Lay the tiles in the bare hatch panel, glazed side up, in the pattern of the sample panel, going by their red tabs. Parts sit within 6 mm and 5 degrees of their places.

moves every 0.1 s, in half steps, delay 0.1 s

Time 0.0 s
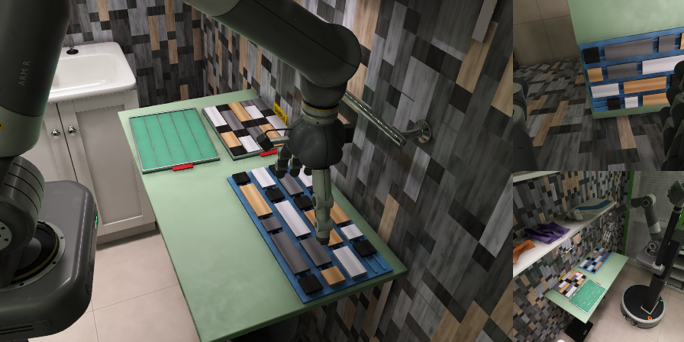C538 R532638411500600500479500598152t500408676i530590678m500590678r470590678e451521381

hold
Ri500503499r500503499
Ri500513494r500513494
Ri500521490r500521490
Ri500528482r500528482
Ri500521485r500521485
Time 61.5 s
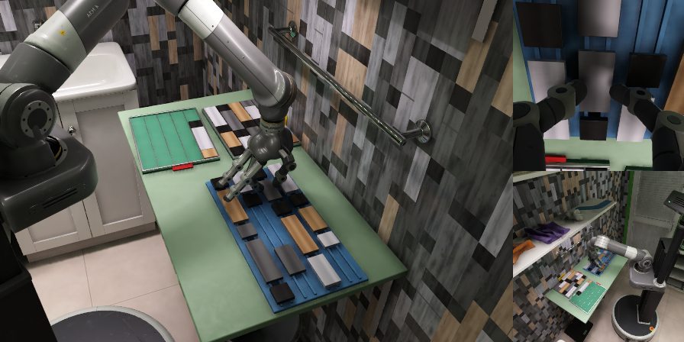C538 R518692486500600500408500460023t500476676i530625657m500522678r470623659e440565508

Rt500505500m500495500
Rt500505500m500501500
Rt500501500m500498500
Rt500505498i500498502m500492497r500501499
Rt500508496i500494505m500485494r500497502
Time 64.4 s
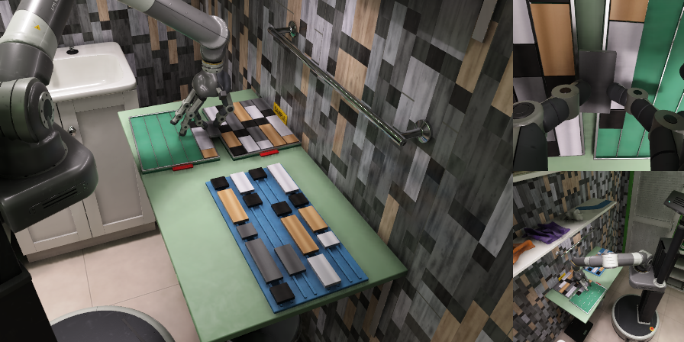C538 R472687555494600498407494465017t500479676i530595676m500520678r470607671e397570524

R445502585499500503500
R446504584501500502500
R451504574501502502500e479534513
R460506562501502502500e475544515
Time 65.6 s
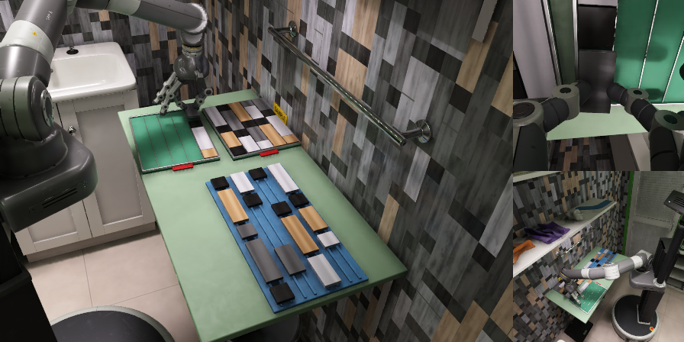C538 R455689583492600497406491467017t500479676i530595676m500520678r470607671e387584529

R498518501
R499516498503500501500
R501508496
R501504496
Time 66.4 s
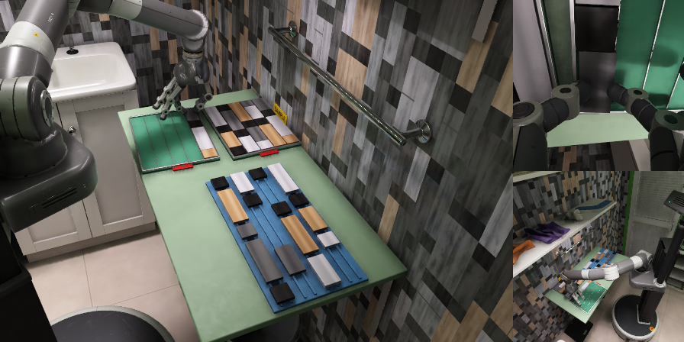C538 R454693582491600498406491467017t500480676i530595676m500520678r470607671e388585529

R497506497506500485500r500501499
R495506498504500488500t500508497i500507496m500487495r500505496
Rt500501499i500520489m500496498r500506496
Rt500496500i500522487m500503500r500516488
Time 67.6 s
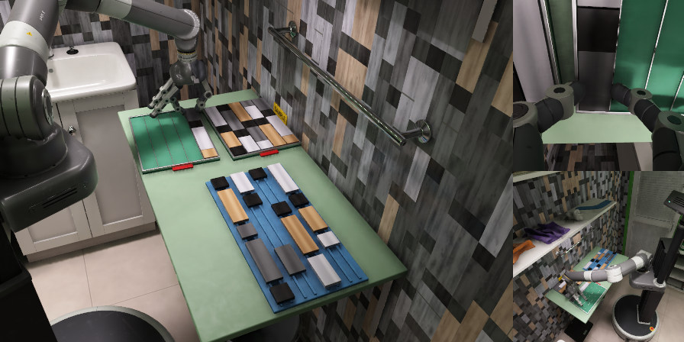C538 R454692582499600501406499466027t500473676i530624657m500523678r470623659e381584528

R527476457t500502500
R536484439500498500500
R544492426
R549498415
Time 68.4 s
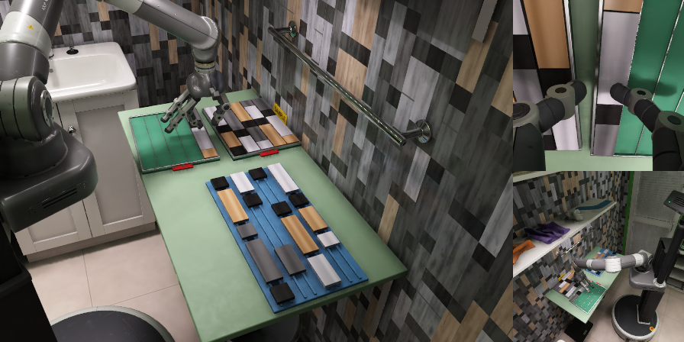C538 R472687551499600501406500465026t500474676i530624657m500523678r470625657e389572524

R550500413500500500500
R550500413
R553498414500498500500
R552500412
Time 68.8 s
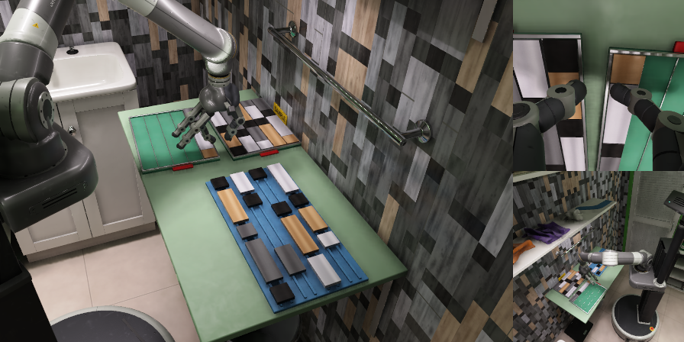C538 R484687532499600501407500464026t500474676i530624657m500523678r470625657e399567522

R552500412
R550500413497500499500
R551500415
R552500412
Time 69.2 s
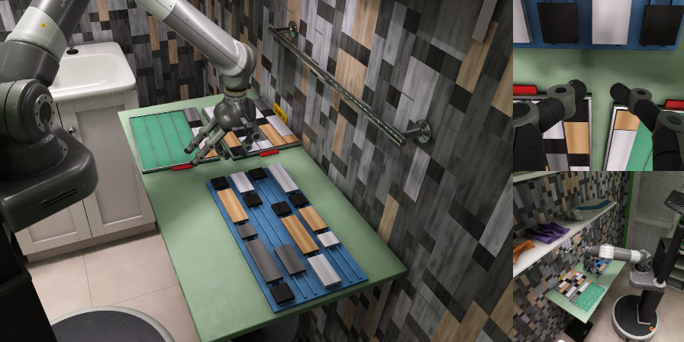C538 R495687512499600501407500463026t500474676i530624657m500523678r470625657e412564519

R552498412500498500500
R552498412
R551500415
R551500415
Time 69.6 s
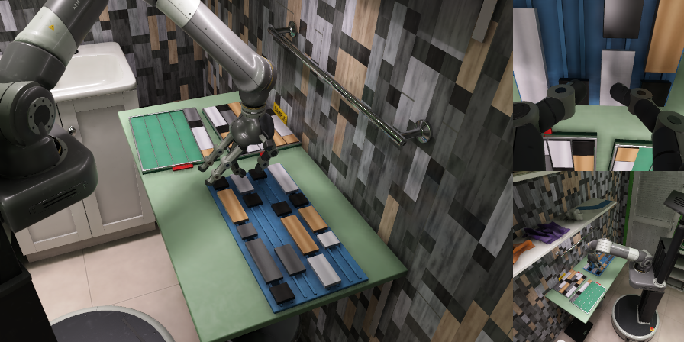C538 R507687493499600501407500462026t500474676i530624657m500523678r470625657e426563513

R551500415499498498500
R552500412
R552500412
R550500413
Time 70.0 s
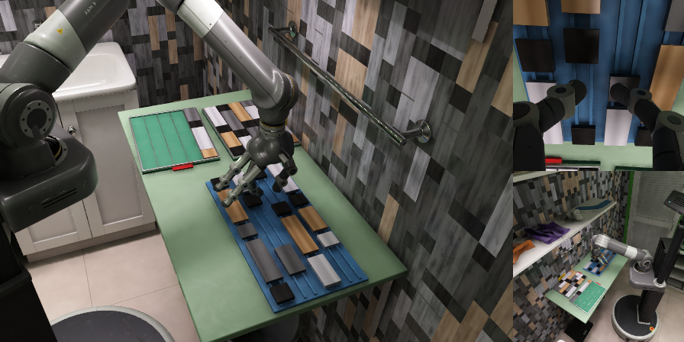C538 R519687473500600501408500461026t500474676i530624657m500523678r470625657e441563506

R551498415497498499500
R549498415
R544500426
R537500436
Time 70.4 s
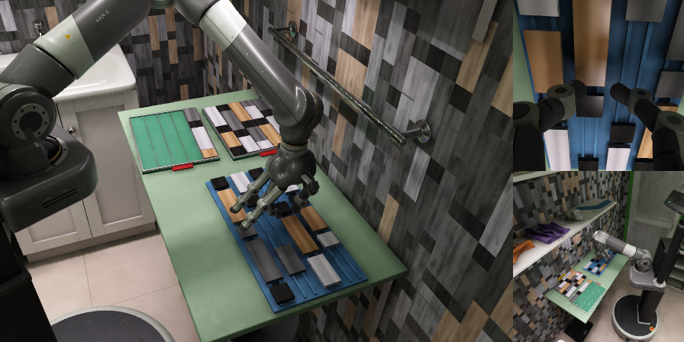C538 R530687454500600500408500461026t500474676i530624657m500523678r470625657e455566496

R527500455
R516500471
R506500487
R501500497
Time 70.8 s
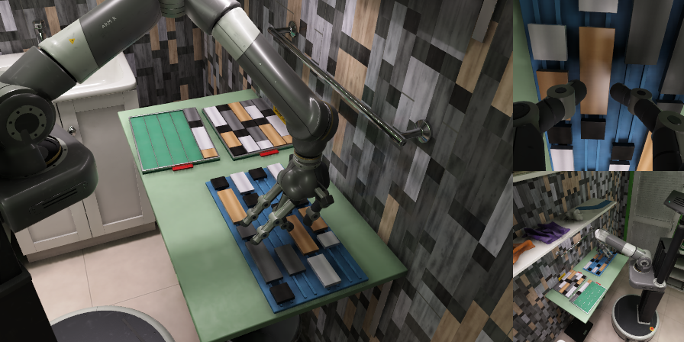C538 R535687445500600500408500461026t500474676i530624657m500523678r470625657e462568490

hold
hold
R500512500500498500500
R501524502
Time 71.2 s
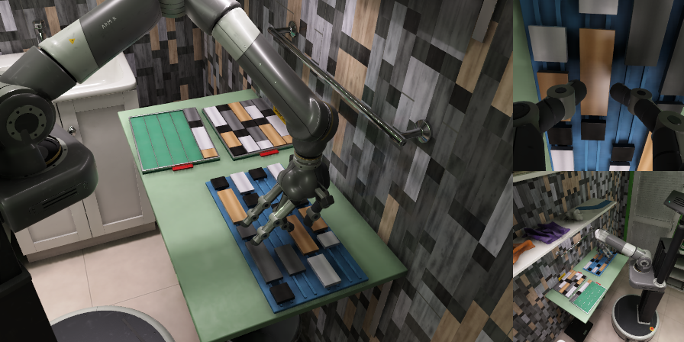C538 R535687445500600500408500460026t500474676i530624657m500523678r470625657e462568490

R501526502
R502518499t500505500m500496500
R499510498m500495500
Rt500505500m500495500
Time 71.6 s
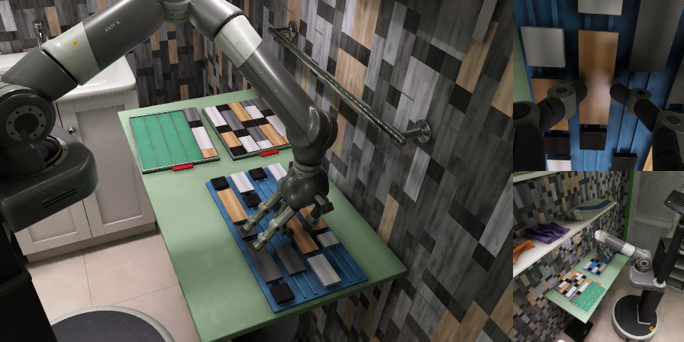C538 R535692445500600500408500460023t500476676i530624657m500522678r470625657e464571490

Rt500505500m500495500
Rt500505500m500495500
Rt500501500m500499500
Rt500505498i500498502m500492497r500498502
Rt500509496i500493506m500486494r500494505
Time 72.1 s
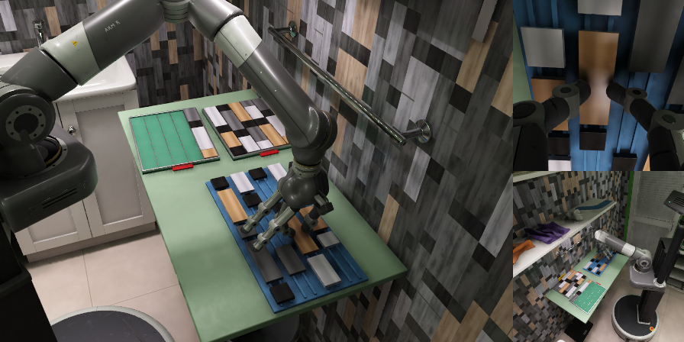C538 R535692445500600500408500460017t500479677i530624657m500519679r470625657e464571490

Rt500512495m500481492r500493506
Ri500492506r500492506
R501500502i500492506r500492506
R501498502i500492506r500492506
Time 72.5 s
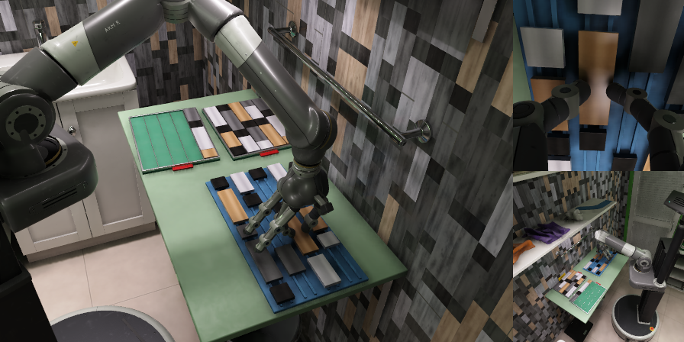C538 R535692445500600500408500460017t500479676i530617664m500519679r470617664e464571490

R500492500i500492505r500492505
R498484501i500492505r500492505
R489480510i500492505r500492505
R479480524i500492505r500492505
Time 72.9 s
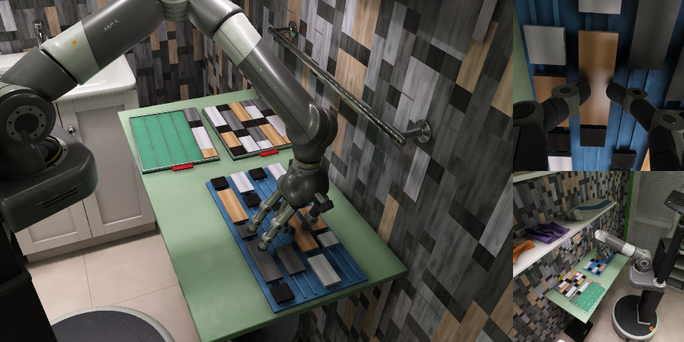C538 R535690446500600500408500460017t500479676i530607670m500519679r470607670e463570490

R466484541501502502500i500492505r500492505
R454488556
R443494568499502503500e442486547
R436498577e435490552
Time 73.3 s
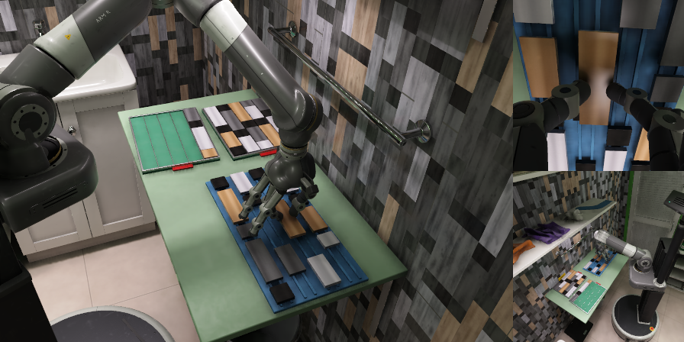C538 R526687456499600500408500461017t500479676i530599675m500519679r470599675e455565495

R433500580499500503500
R434500578499502503500
R434500578499502504500
R433500580
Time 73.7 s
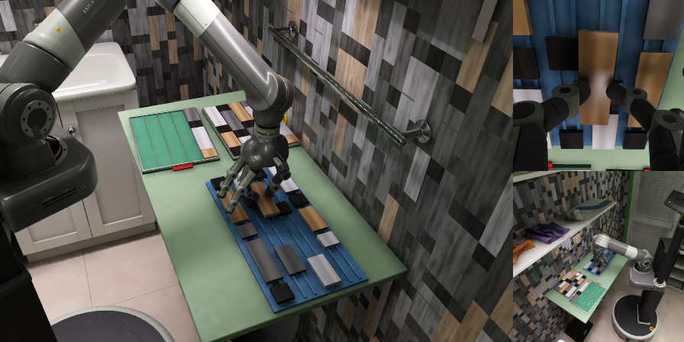C538 R511687474498600499408498462017t500479676i530598676m500519679r470598675e440562506

R433500580499502503500
R434498578499502503500
R434498580499502504500
R434500580
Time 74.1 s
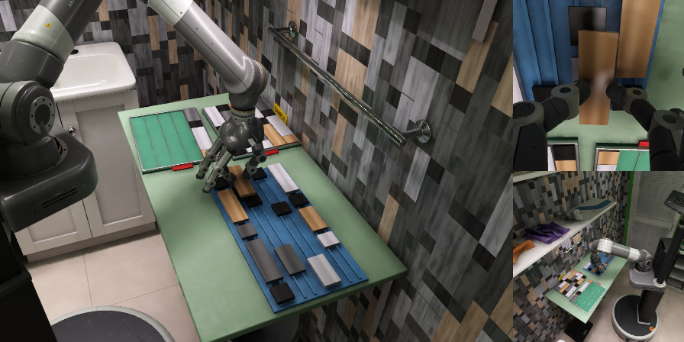C538 R496687492496600498407496463017t500479676i530598676m500519679r470598675e423561513

R434500580
R432500579499500503500
R432500579499502504500
R434500580
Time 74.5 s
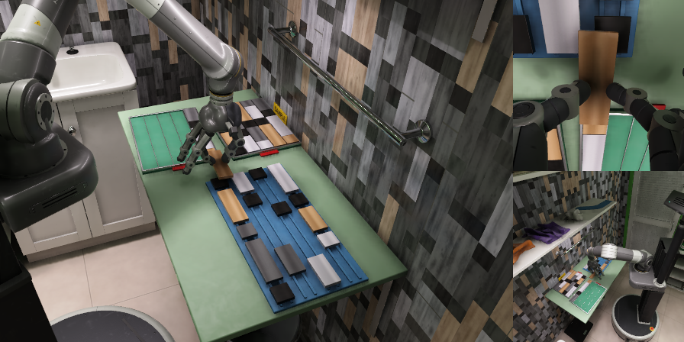C538 R481687509495600497407494464017t500479676i530598676m500519679r470598675e407560518

R434502580
R436504577499502503500
R441504569
R452506557501500504500
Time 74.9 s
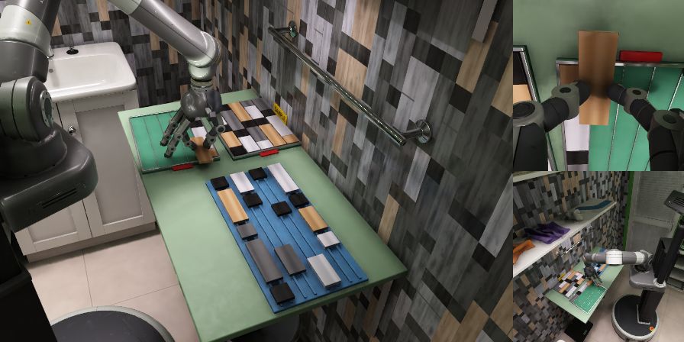C538 R467688527493600497406492466017t500479676i530598676m500519679r470598675e392562520

R465506540
R479504524501500502500
R491502511
hold
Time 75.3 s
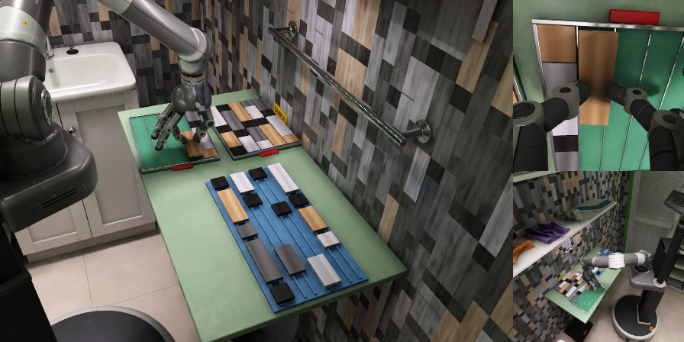C538 R460689535492600497406491466017t500479676i530598676m500519679r470598675e386564520

R500500500
hold
R500500500
R500510500
R500518500497500499500
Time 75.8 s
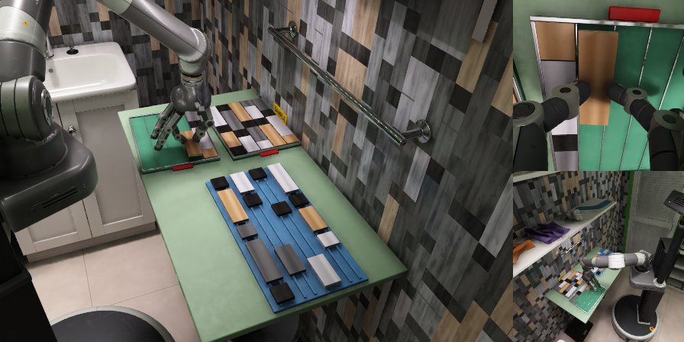C538 R460689535492600497407491466017t500479676i530598676m500519679r470598675e386564521

R501518497
R501512496
R502508495
R504504499
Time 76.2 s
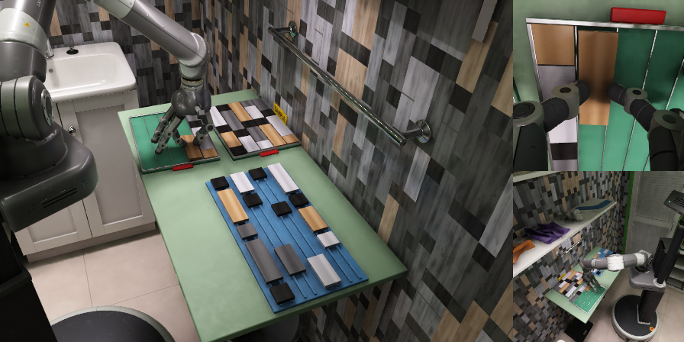C538 R460693535492600496406491466017t500479676i530598676m500519679r470598675e386567522

R501502497502500493500
R497506497506500485500i500501499m500481492r500501499
R495506498504500488500t500508497i500508495m500486494r500507496
R497504499502500493500t500501499i500518488m500496498r500518488
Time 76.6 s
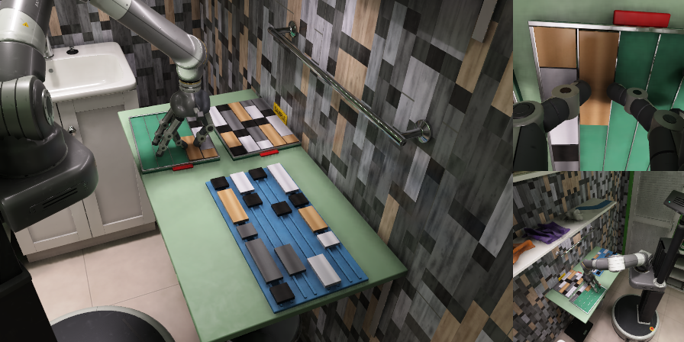C538 R460693534497600498406497466017t500479676i530598676m500519679r470598675e383567522

Rt500496500i500518488m500503499r500518488
Rt500495500i500516489m500504500r500516489
Rt500495500i500512491m500505500r500513490
Rt500495500i500509493m500503500
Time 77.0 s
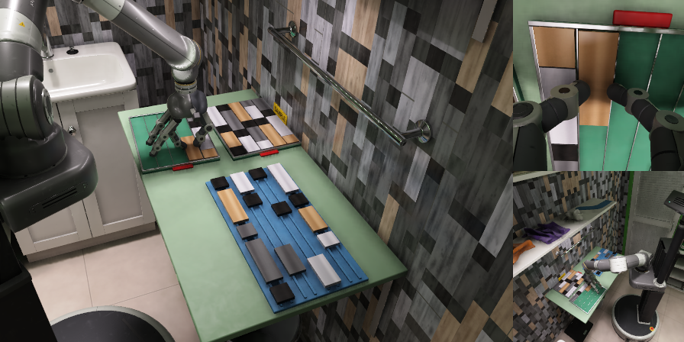C538 R460694534500600499406500466019t500478675i530616664m500521678r470616664e380567521

Rt500495501m500501500
R500498500t500495501i500502498
R502492499
R504486499t500495501
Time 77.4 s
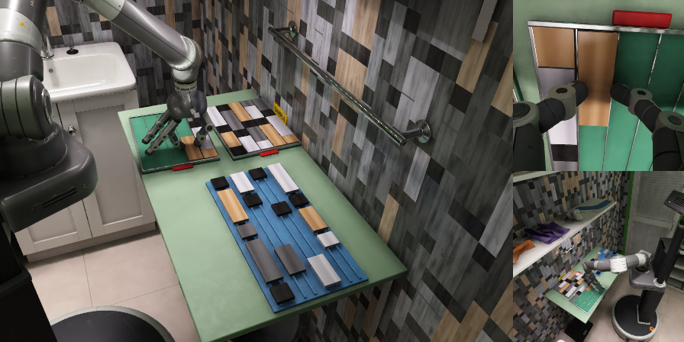C538 R460694534500600499406500466024t500476675i530625657m500523678r470624657e380567521

R512478492t500497501
R525472481t500501500
R544476468
R561486456t500503500
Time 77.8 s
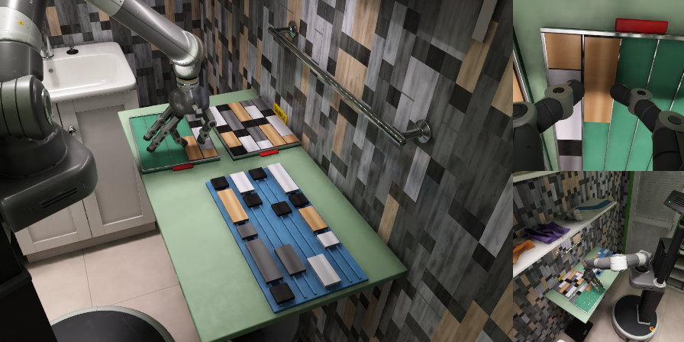C538 R462689532501600499406500466028t500472676i530624657m500523678r470624657e382564520

R574494445500498500500t500502500
R583498440
R586498436500498500500
R586500436500498500500
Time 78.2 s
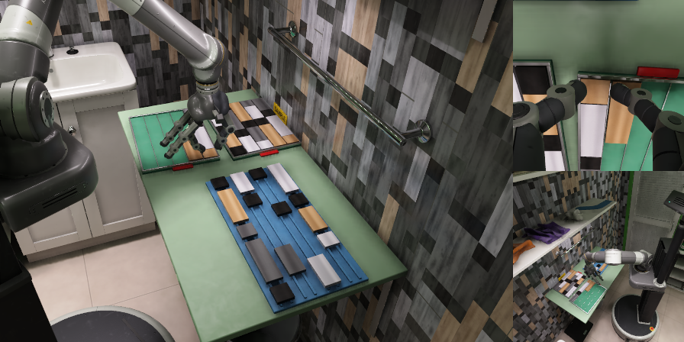C538 R478687520500600499406500465025t500475676i530624657m500523678r470624657e396562520

R586500436500498500500
R586500436500498500500
R586500436
R585500435499498498500
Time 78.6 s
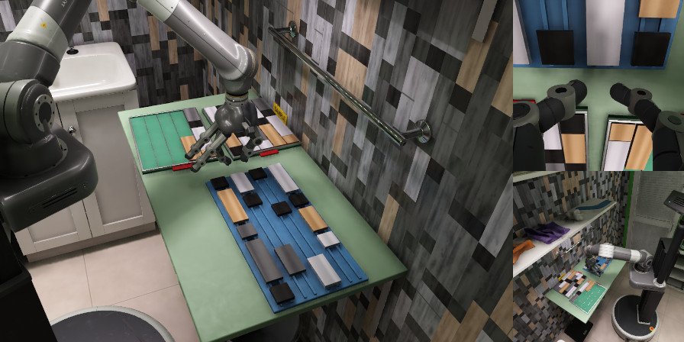C538 R498687506500600499407499463025t500475676i530624657m500523678r470624657e416564518

R583500435501498497500
R584500437502498499500
R586498436
R584500437500498500500
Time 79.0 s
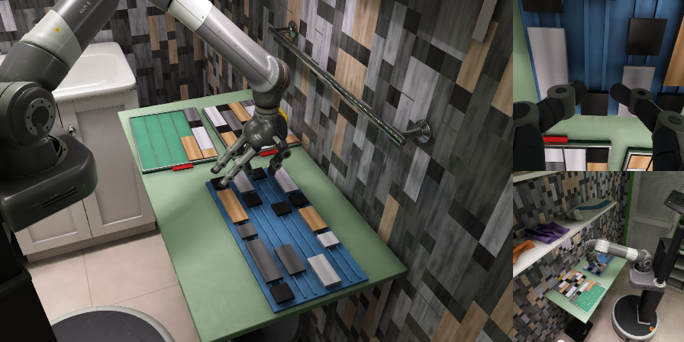C538 R517687492500600500408500461025t500475676i530624657m500523678r470624657e435567512

R574500445
R563498455501498497500
R544500468
R527500480
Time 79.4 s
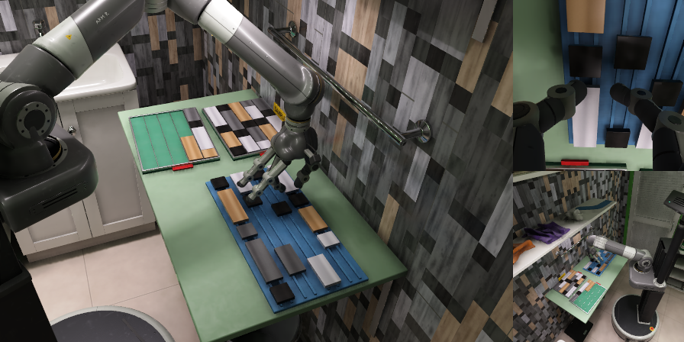C538 R533687480499600500408499460025t500475676i530624657m500523678r470624657e450571504

R512500492
R503498497
hold
R500500500
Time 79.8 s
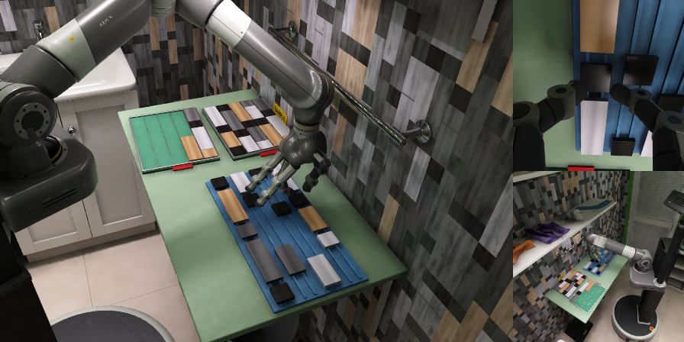C538 R537687477500600500408500460025t500475676i530624657m500523678r470624657e453572502

R500504500
R501514502
R501524502
R500524500
